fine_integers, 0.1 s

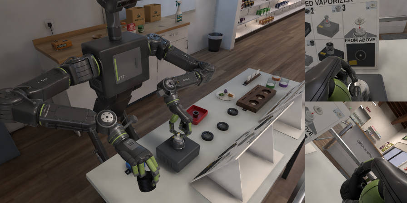R 541 -298 168, 44 -13 -89, 89 18 42, 46, tips 15 15 124, 24 75 126, 7 77 126, -10 43 56, -22 42 51. L 457 -42 118, 17 -47 -87, -94 -33 0, 1, tips 18 -35 106, 19 -57 108, 6 -45 63, -10 -42 56, -22 -42 51. Base. Camera 871 -567 734, -61 57 -55, 70 72 -3
54117,-29764,16802,17531,20481,2713,4569,1503,1515,12423,2364,7486,12558,714,7682,12578,-1012,4276,5574,-2187,4186,5088,45669,-4182,11791,22701,-16057,6079,112,1770,-3495,10636,1926,-5680,10801,642,-4535,6277,-994,-4216,5626,-2169,-4160,5132,0,0,0

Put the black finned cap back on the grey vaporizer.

54119,-29794,16811,17531,20480,2711,3046,1732,4313,11816,2228,6381,12357,667,6187,12171,-1016,4265,5580,-2148,4185,5093,45646,-4201,11519,22694,-16062,6074,0,1779,-3539,10580,1938,-5630,10733,644,-4502,6261,-1041,-4168,5674,-2118,-4117,5164,7,-14,-3
